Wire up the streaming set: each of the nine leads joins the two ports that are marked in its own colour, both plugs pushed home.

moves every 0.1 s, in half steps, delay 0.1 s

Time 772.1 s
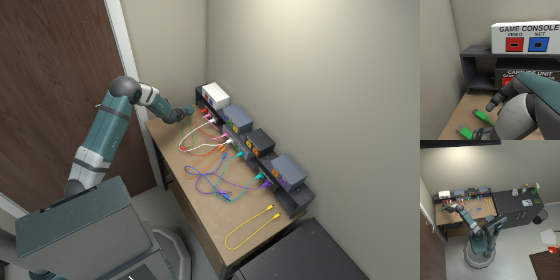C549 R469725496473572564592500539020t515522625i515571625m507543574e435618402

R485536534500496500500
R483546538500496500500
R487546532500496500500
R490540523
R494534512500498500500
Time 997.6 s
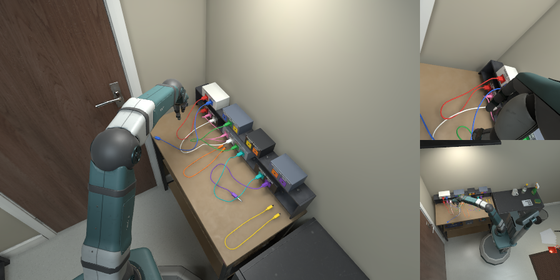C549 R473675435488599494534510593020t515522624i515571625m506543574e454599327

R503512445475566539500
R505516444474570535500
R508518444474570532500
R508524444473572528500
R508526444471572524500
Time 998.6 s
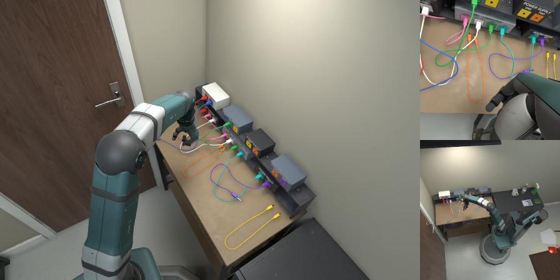C549 R474688405440579508576560478020t515522624i515571625m506543574e458598324

R509540448467574500500
R510542450465574497500
R511542449465572494500
R510544450464570489500
R509542453464568485500
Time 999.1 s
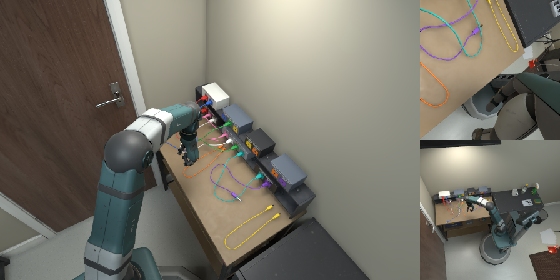C549 R479699391454587520541540418020t515522624i515571625m506543574e461601328

R509542458462564483500
R509542463464558482500
R510538467470550483500
R508532471472542483500
R506528475476536485500
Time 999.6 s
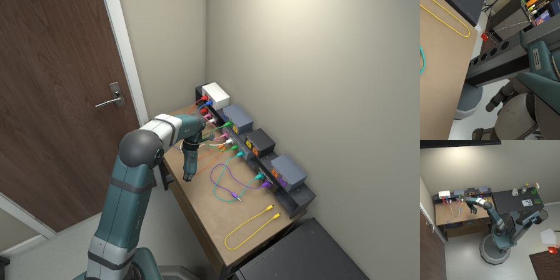C549 R482710381477597509497509400020t515522624i515571625m506543574e465608335

R506524481480528487500
R503512490488516491500
R499504496
hold
hold
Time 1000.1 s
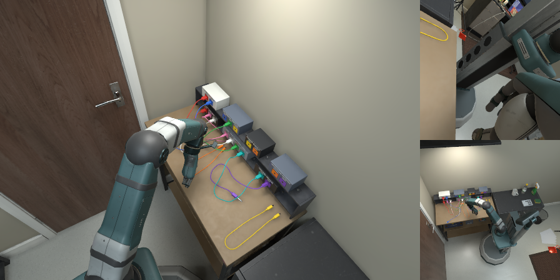C549 R483713378485599503483500401020t515522624i515571625m506543574e466610337

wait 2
R501500502
hold
R500502500
hold
R500500500
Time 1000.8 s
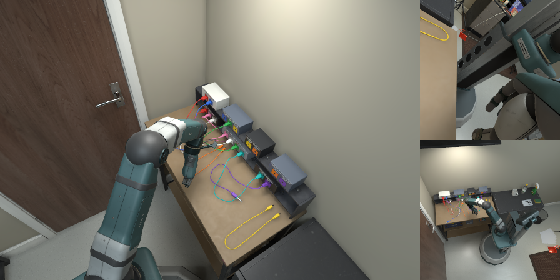C549 R484714378485599503483500401020t515522624i515571625m506543574e466611337

hold
B502500500
B509500500
B520500500
B531500500
B540500500
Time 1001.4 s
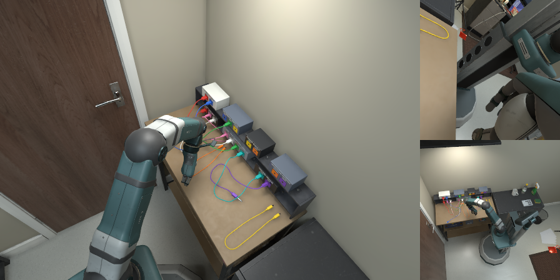C549 R481714382485599503483500401020t515522624i515571625m506543574e462611344

B548500501
B555500501
B560500500
B564500500
B567500500
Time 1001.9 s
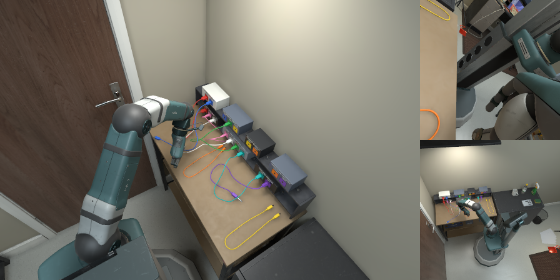C549 R466714407485599503483500401020t515522624i515571625m506543574e446611370

B568500500
B567500500
B564500500
B560500500
B554500500
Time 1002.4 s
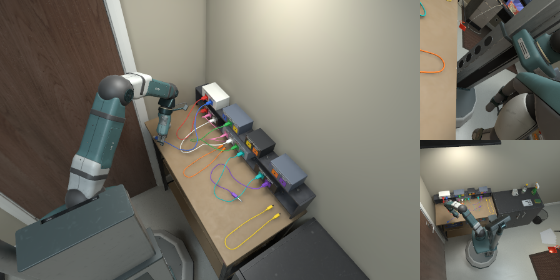C549 R447714438485599503483500401020t515522624i515571625m506543574e428611400

B546500501
B538500501
B529500500
B519500500
B509500500
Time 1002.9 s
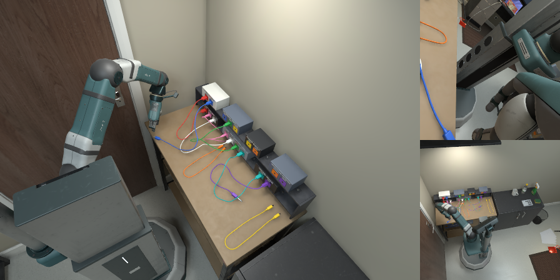C549 R435714457485599502484500401020t515522624i515571625m506543574e418611416

hold
hold
hold
hold
R504522502
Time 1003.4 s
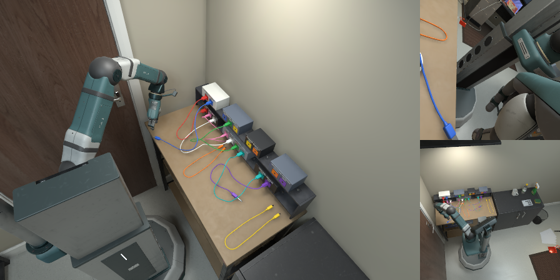C549 R435714457485599503484500401020t515522624i515571625m506543574e417611417

R507542502500502500500
R505548504
R502538503
R500522500
hold
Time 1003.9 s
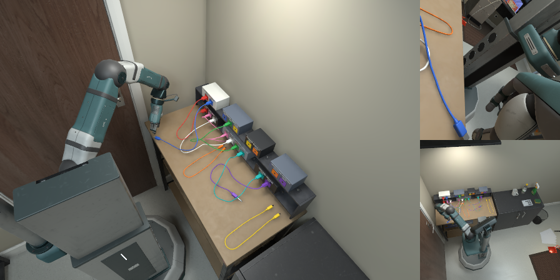C549 R436723458485599503483500401020t515522624i515571625m506543574e419616421

hold
hold
R498522501
R496546501500498500500
R496554501
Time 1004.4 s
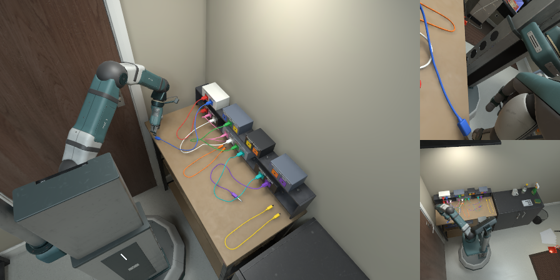C549 R435728458485599503483500401020t515522624i515571625m506543574e420619423

R496550501
R497542500
R498532501
R500522500
R500516500
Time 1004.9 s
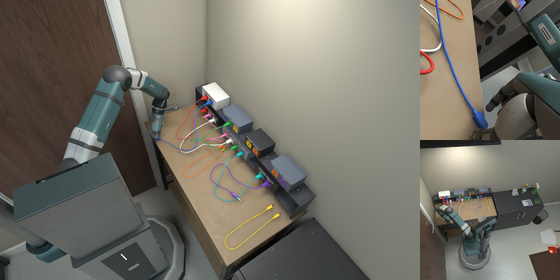C549 R435739458485599502484500401020t515522624i515571625m506543574e421625426

hold
hold
Rt500505500i500496500
hold
Rt500505500
Rt500505500i500495500
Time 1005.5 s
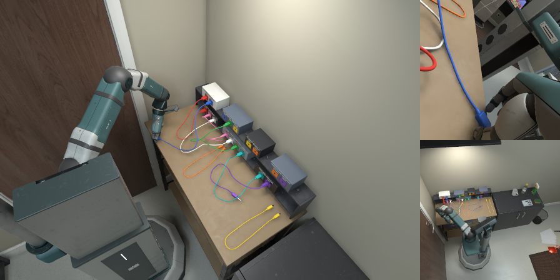C549 R435740458485599502484500401015t515526624i515569625m506543574e421625427

Ri500495500
Rt500504500i500495500
Rt500504500i500494500
Rt500504500i501493500
Rt500504500i501493500
Rt500504500i501491499
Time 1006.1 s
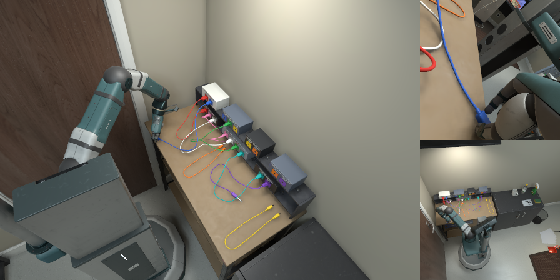C549 R435739458485599502484500401007t515532624i515565626m506543574e421625427

Rt500504500i501490499
Rt500504500i501491499
Rt501507498i502489497m500500499
Rt501515494i503481492m500500497
Rt503522490i505475488
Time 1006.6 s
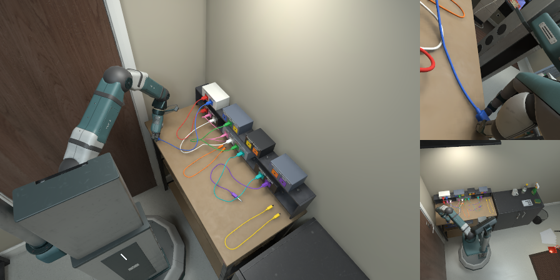C549 R435739458485599502484500401002t515535625i515560627m506543574e421625427

Ri504477490m500500497
Rt503524491m500500497
Rm500500497
Rt506522492i496479491m500500497
Rt511520492i494479490m500500497
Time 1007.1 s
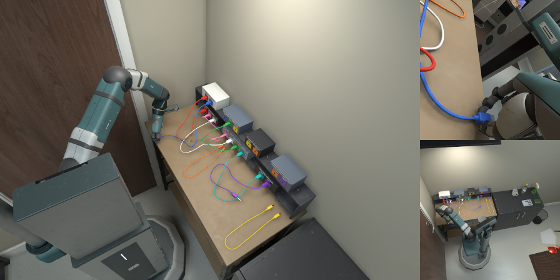C549 R435739458485599502484500401000t509539623i526556625m507544569e421625427

hold
Rt516521492i502478491m500500497
Ri503480491m500500497
hold
Rt504525490m500501498
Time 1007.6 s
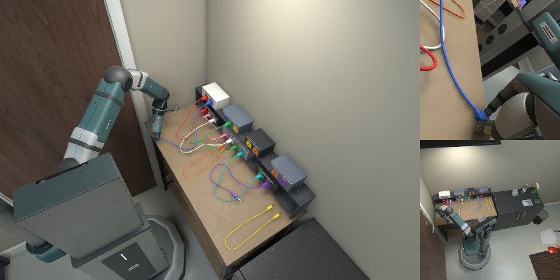C549 R435739458485599502484500401002t519534625i521558626m507544564e421625427

Rt503524491i496478490
Rt505524490i494477489
Rt509523491i496478490
Rt509524490i501480491
hold
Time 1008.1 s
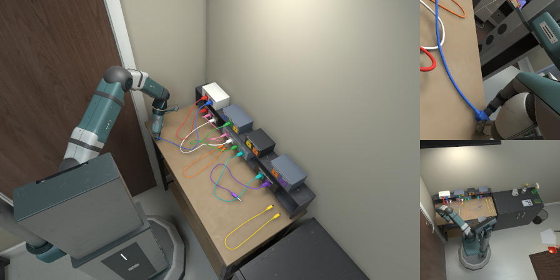C549 R435739458485599503484500401002t517534624i516558625m507545563e421625427

hold
hold
Rt502523491i504479492
hold
hold
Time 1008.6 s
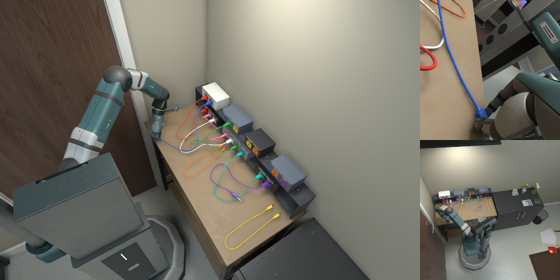C549 R435739458485599503484500401002t521535624i516559626m507545563e421625427

hold
R500486500t500522491
R500466500501498502500t500521492i502480492
R500446500504494505500t499517494i500482493
R500430500508490507500t499510497i499488496m500501499
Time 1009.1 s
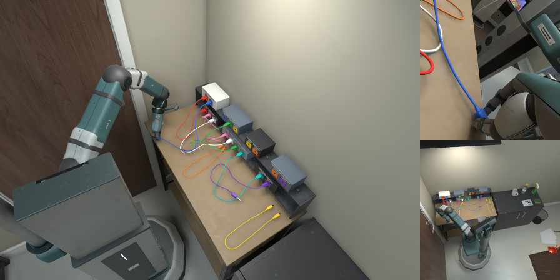C549 R435734458484599503485501401002t520536624i518560626m507545563e420621424

R499418498520476513500t499508498i500491497
R499414498529462518500t499510497
R497422500533452520500t500512496i502489496
R498436504537446520500t500514496i502487496
R496448505538442517500t500515495i502485495
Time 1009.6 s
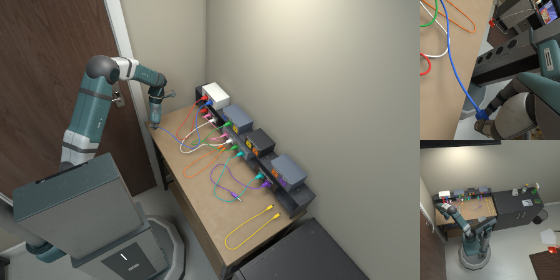C549 R434713459466592518515524404003t518535624i516560626m507546562e416603409

R496454505535440514500t500517494i502484494
R497456510533440510500t500518493i503482493
R498460511532438506500
R500462513532436503500t500515495i502485495
R499464516530436500500t500509497i502489497
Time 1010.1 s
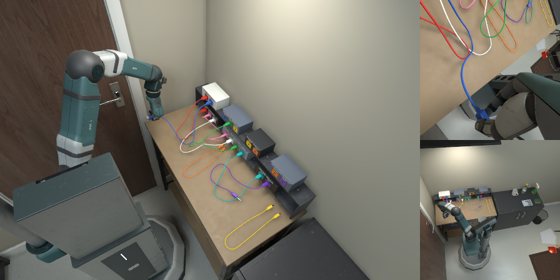C549 R432701462445581520558554439002t518536624i515560626m507546562e411594396

R499466518529436496500t499508498i501491498
R499468518528436494500
R499468518526436491500t499508498
R498470521523436488500i502490497m500499501
R500472523522434486500
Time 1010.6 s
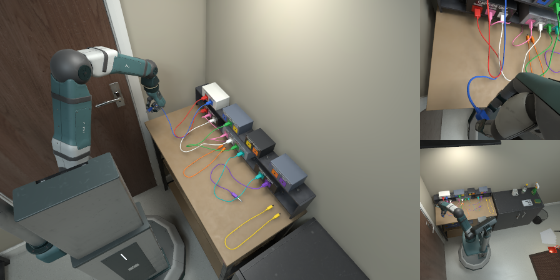C549 R432692466441581506581559498003t517535625i515560627m507546562e408589388

R500474523521434482500
R498476524520436480500
R496478525517436480500t500510497
R498480527516436475500t500509497i501491497
R499482528515436474500t500510497i501490497
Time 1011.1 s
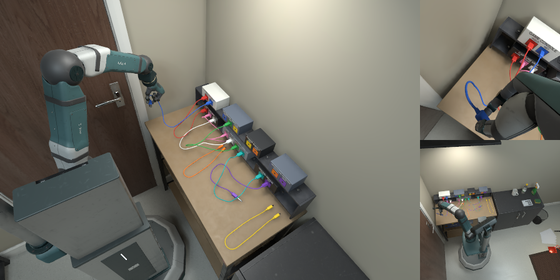C549 R432685472458590489572540556003t516535625i516560626m507545563e405588385

R499484528514438472500t500511496i501488496
R499488528513438470500t501513495i502486495
R498490527510438467500t501514495i502485495
R498492527509440466500t501516494i503483494
R500494527511442464500t501518494i503482493
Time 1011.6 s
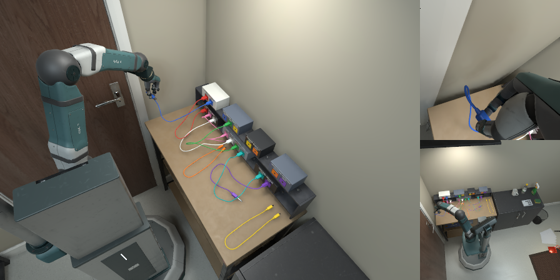C549 R434682479494599485534516593002t516535624i515560626m507545563e404587384

R500496527510446463500
R500496523508452467500
R500498520506458468500t502517494
R500498517504464472500t502515495i503485495
R499500516505470476500t501510497i502490497m500501499
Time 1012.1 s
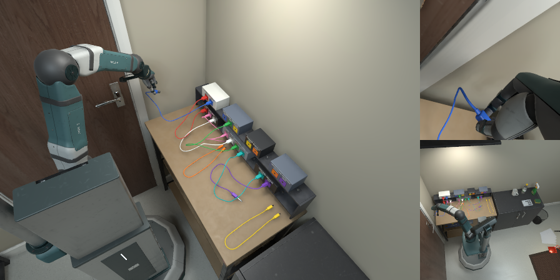C549 R436681486529596498492505600002t516535624i516559626m507545563e403587384

R499500508503484488500t501509498i501492498
R500500503502494496500
Ri501491497m500500501
R500500500500500500500t501508497
hold
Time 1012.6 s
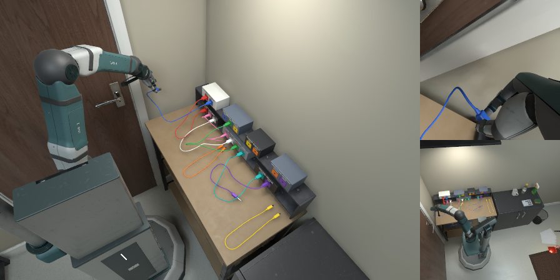C549 R436681488537593503481504598003t516535625i515560626m507545562e403587384

hold
hold
R502500499
hold
hold
hold
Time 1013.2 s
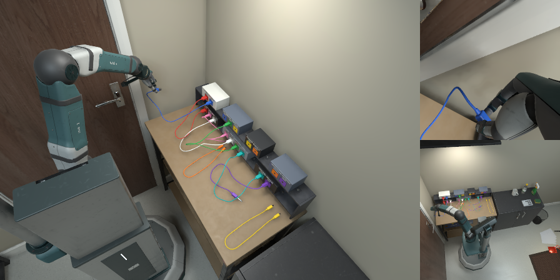C549 R436681488537593503482504598003t516534624i516560626m507545563e403587384

B498500500
B493500500
B484500500
B475500500
B468500500
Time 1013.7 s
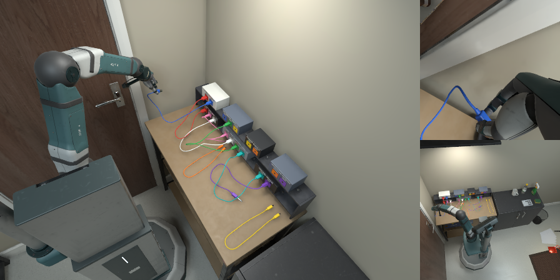C549 R439681483537593503482504598003t516534624i516560626m507545563e406587379

B461500500
B454500501
B447500501
B442500500
B438500500
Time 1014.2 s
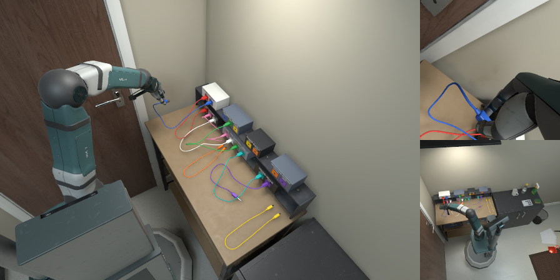C549 R455681457537593503482504598003t516534624i516560626m507545563e420587357

B434500500
B432500500
B430500500
B430500501
B430500501
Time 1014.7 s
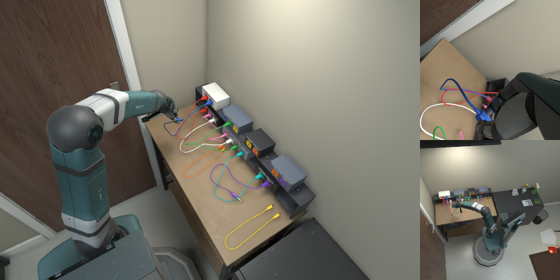C549 R472681429537593503481504598003t516534624i516560626m507545563e439587325

B432500500
B434500500
B437500500
B442500500
B447500500
